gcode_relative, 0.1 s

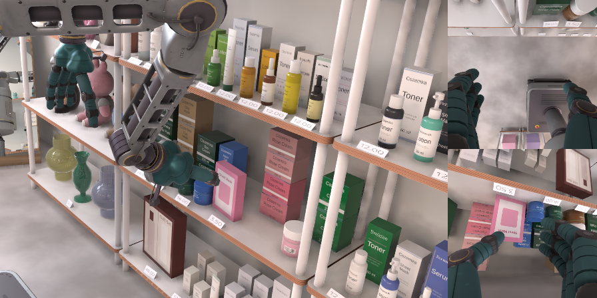R 748 -150 153, 83 17 -53, -27 96 -10, 88, tips 0 -60 232, 37 57 234, 0 57 235, -37 57 235. L 601 328 253, 0 -1 -100, 0 -100 1, 202, tips 0 120 232, 37 -117 235, 0 -117 235, -37 -117 235. Camera -141 -1132 798, 66 65 -38, 72 -69 8

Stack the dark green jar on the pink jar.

T1 G91 G1 X2.2 Y18.3 Z3.3 A-0.5 B0.8 C4.0 S88.2
